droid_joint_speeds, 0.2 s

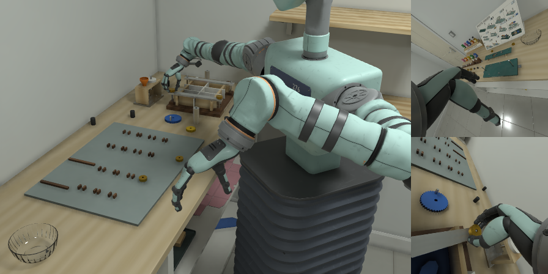R joints -10 72 47 16 124 -97 -60, 124 -799 87, 4 4 -100, 100 -2 4, 25, tips 13 20 104, 20 58 105, 5 57 105. L joints 70 88 -42 113 108 -94 74, 484 314 361, 0 0 -100, -100 0 0, 81, tips 13 10 103, 18 -89 104, 3 -90 105. Torso joints 296. Base. Camera 754 893 828, -38 -79 -48, -91 42 2

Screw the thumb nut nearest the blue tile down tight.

[-0.68, -0.38, 0.11, 1.19, -0.05, 0.61, 0.81, 0.72, 0.001, -0.009, 0.000, 0.000, 0.014, 0.000, 0.000, 0.000, 0.000, 0.00, 0.00, 0.00, 0.00, 0.00, 0.00, 0.00, 0.00, 0.000, 0.000, 0.000, 0.000, 0.000, 0.000, 0.000, 0.000, 0.000, 0.000, 0.000, 0.000, 0.00]
